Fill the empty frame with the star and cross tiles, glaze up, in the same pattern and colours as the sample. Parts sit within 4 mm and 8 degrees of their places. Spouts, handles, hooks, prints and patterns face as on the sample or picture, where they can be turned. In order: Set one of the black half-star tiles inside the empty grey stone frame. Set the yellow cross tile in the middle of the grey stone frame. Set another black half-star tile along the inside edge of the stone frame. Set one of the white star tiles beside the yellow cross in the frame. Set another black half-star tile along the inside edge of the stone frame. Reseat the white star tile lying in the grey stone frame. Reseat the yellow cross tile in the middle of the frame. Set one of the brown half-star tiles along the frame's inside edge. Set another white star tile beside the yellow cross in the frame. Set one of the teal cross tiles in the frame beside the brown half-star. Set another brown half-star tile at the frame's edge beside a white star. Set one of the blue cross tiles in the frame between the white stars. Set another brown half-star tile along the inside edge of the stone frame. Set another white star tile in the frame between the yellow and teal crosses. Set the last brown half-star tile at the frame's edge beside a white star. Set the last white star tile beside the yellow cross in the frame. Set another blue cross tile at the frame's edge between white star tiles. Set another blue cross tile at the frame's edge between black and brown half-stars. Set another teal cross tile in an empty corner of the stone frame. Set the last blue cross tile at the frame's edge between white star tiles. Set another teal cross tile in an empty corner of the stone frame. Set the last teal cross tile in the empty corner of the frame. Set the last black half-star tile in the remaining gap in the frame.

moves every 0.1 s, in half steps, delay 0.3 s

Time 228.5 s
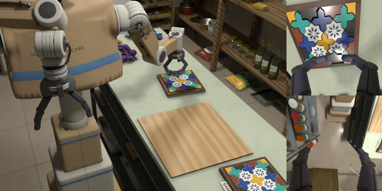C535 R444654435500600500592500539126t500426646i500574647e393583455 L544748655500600499402500482035t500526630i500475631e513687594

L493514510
L497508505
L498504501
L498502501
hold
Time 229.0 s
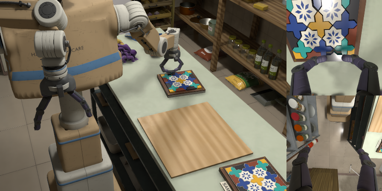C535 R444654435500600500592500539126t500426646i500574647e393583455 L541753663500600500403500476035t500526630i500475631e514680602

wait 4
L498498499
hold
hold
hold
L496502501500498500500
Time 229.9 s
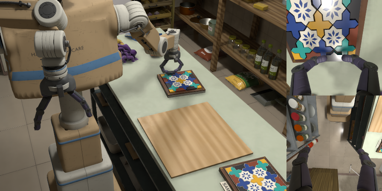C535 R444654435500600500592500539126t500426646i500574647e393583455 L541754663500600500403500476035t500526630i500475631e515680602

L496506499500496500500
L498508501
L498508501
L498506501
L498504501
hold
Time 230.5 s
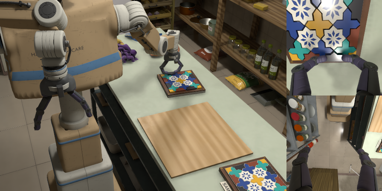C535 R444654435500600500592500539126t500426646i500574647e393583455 L541756663500600500403500474035t500526630i500475631e515680602

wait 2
L496498499t500497499i500505498
L496500499t500501500i500501500
L498498501t500502500i500498500
L498496501t500505500i500495500
L498494501t500504500
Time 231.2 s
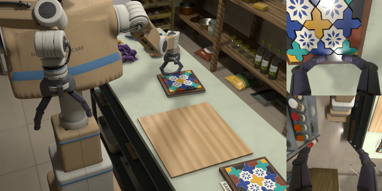C535 R444654435500600500592500539126t500426646i500574647e393583455 L541757663500600500403500475035t500526630i500475631e515679603

L498490501
L499480498
L503470495
L518458489
L535446484t500502501i500496503
